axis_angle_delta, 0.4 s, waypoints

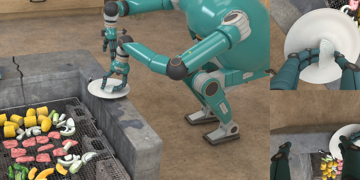R 581 -182 452, 0 0 -100, 0 100 0, 126, tips 0 -75 146, 12 74 147, -12 74 147. L 616 -3 355, 17 -1 -99, 83 -54 14, 39, tips 0 61 148, 12 4 137, -12 4 137. Camera 1245 1497 1241, -39 -79 -48, -91 41 6

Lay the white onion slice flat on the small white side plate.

right position: 0.0 0.0 0.0
left position: 0.0 0.0 0.0; rotation: 0.76 -0.63 0.14 0.1; gripper: 3.8; thumb: 0.0 -0.2 0.1; index: 0.0 0.0 0.1; middle: 0.0 0.0 0.1
